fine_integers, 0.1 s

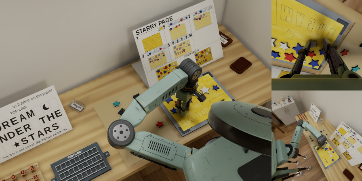R 557 -86 891, -2 3 -100, -38 92 4, 40. Base. Camera -101 448 2147, 54 -25 -80, -48 -88 -5
55723,-8551,89115,6047,-30715,-585,3963,0,0,0

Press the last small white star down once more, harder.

55407,-7521,88515,6037,-30661,-1010,3964,-2,5,0
